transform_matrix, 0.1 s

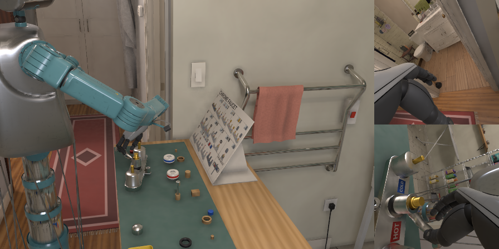R 330 -154 101, -12 40 -91, -98 -22 3, 30, tips 15 24 125, 24 70 126, 7 69 125. L 371 335 162, 0 0 -100, -98 -20 0, 96, tips 15 12 123, 21 -106 124, 4 -106 125. Base. Camera -210 -1383 780, 52 76 -39, 83 -55 2
right matrix: 0.188 -0.975 -0.117 0.330 -0.889 -0.219 0.403 -0.154 -0.418 0.028 -0.908 0.101; gripper: 0.030; thumb: 0.015 0.024 0.125; index: 0.024 0.070 0.126; middle: 0.007 0.069 0.125
left matrix: 0.197 -0.980 0.002 0.371 -0.980 -0.197 0.001 0.335 -0.001 -0.002 -1.000 0.162; gripper: 0.096; thumb: 0.015 0.012 0.123; index: 0.021 -0.106 0.124; middle: 0.004 -0.106 0.125
base: 0.000 0.000 0.000

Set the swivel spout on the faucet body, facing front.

right matrix: 0.082 -0.994 -0.068 0.330 -0.917 -0.102 0.386 -0.149 -0.391 0.031 -0.920 0.118; gripper: 0.031
left matrix: 0.198 -0.980 0.002 0.371 -0.980 -0.197 0.001 0.335 -0.001 -0.002 -1.000 0.162
